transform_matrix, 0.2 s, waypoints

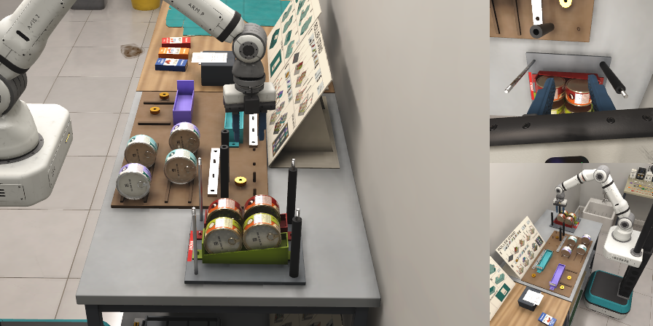R 629 -41 227, 0 0 -100, 99 14 0, 45. Base. Camera 616 -1439 1044, 0 84 -54, 100 0 1
matrix: -0.137 0.991 0.004 0.629 0.991 0.137 -0.004 -0.041 -0.004 0.003 -1.000 0.227; gripper: 0.045
base: 0.000 0.000 0.000

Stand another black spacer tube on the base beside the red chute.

matrix: -0.248 0.969 0.004 0.609 0.969 0.248 -0.003 0.009 -0.004 0.003 -1.000 0.215
base: 0.000 0.000 0.001
